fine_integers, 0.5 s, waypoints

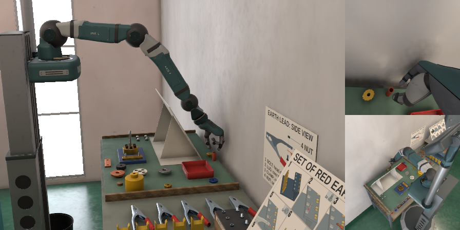R 715 -123 83, 4 23 -97, 85 -51 -9, 14, tips 15 27 125, 15 67 125, 6 44 74. Base. Camera 206 -1801 685, 18 95 -25, 98 -19 -1
71481,-12346,8331,-25745,-14385,-2159,1375,1507,2651,12450,1533,6695,12526,642,4359,7420,0,0,0

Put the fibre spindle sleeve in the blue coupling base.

72025,-11085,6456,-25595,-14639,-2144,1411,1523,2631,12454,1525,6745,12529,631,4361,7340,0,0,4
